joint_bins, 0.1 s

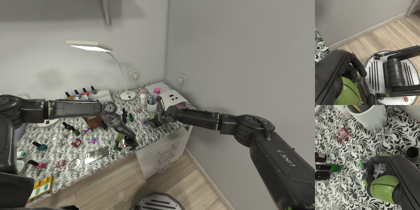R joints 75 15 -98 82 73 -37 115, 494 139 801, -26 83 -50, 77 -13 -63, 0, tips 33 78 95, 28 110 121, 5 40 64, -10 37 59, -22 37 55. L joints 95 54 -122 103 133 -62 -31, 310 193 816, -68 4 -73, -24 93 28, 21, tips 16 -20 108, 17 -69 108, 6 -43 74, -10 -41 66, -22 -40 59. Torso joints 354. Base. Head 7 42. Camera 106 13 1329, 73 9 -68, 12 -99 0

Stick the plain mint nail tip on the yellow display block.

128 128 128 128 129 128 127 0 128 128 128 128 128 128 128 128 128 128 128 128 128 128 128 132 135 127 137 116 143 152 49 128 127 128 128 126 128 128 128 129 128 128 129 128 128 128 126 128 128 128 128 128
